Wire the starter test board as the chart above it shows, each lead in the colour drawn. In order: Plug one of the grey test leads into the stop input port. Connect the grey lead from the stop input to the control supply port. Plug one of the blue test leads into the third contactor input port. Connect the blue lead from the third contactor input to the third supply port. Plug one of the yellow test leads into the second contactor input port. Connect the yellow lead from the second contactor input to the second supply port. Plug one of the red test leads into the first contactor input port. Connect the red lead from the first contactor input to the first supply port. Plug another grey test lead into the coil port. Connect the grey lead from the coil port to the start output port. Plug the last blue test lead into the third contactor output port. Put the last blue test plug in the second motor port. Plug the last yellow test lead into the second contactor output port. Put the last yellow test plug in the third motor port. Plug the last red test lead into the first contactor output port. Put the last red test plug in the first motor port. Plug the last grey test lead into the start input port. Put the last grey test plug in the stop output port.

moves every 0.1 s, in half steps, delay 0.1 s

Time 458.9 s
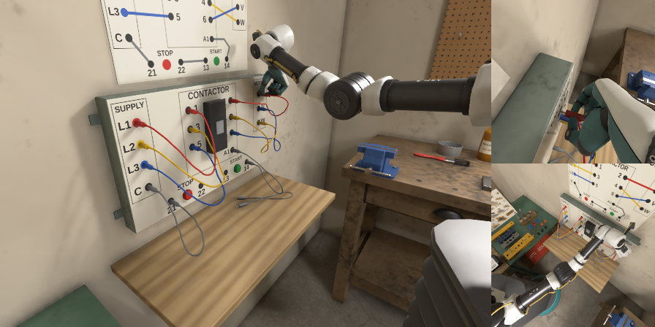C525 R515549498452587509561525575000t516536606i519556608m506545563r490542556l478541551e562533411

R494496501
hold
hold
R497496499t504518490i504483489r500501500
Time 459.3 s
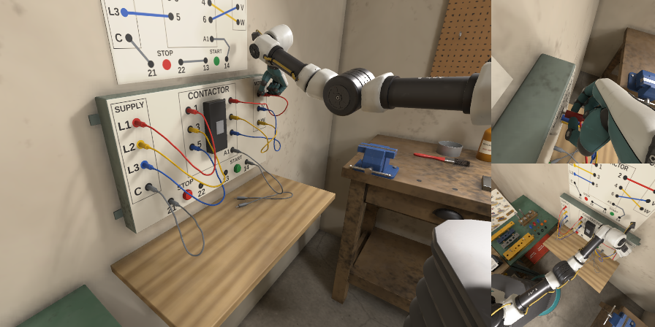C525 R515549499452587509561525575000t516535606i518556608m506545563r490542556l478541551e561531411

R499496498t501506497i501493497
R501496497t500499500i500501500r500499500
R503498494t500497500i500503500r500499500
R509500488500502500500t500495500i499505499
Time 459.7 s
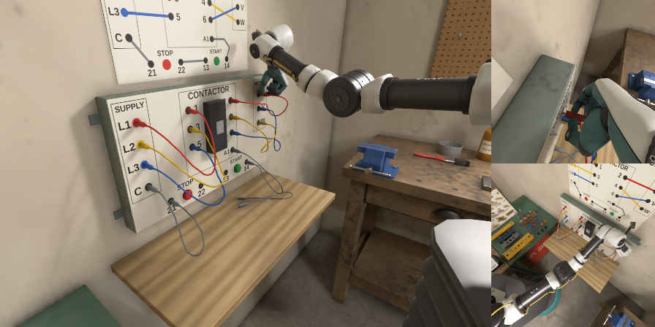C525 R514549499452587509560525576002t515534606i518558609m506545563r490542556l478541551e561532411

R515502482500506500500t500496500
R519500478501508502500i500502500
R519498478501508502500t501501500i500502500m500499504r500500503l500500502
R514498485i500501500m500498507r500499504l500499503
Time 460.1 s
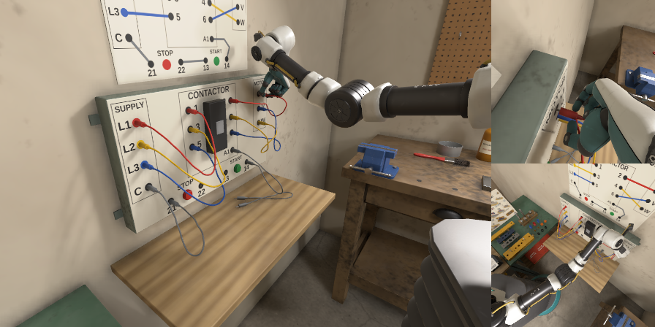C525 R517550496452587512563525573009t515530606i518562608m506545563r490542556l478541551e564538411

Rt502502500m500498507r500497504l501498506
R504496495m500500506r500499506
Rt501505500i501495500m500501505r500500506l501499505
R502496496l500500503
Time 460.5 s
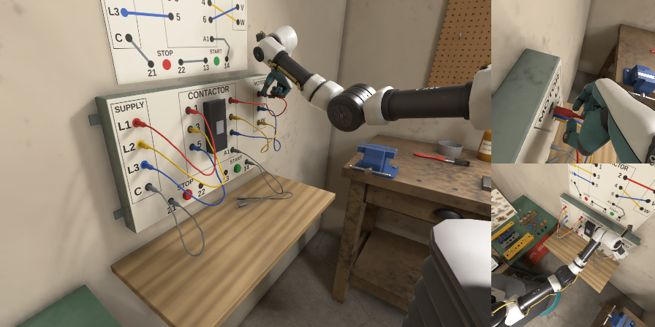C525 R518550495452587512564525572006t517532606i518562608m506543571r490540563l479539557e565541412

Ri500495500m500500502
Ri500495500
Rt500497500i500495500
Rt501501498i501496498r500500499
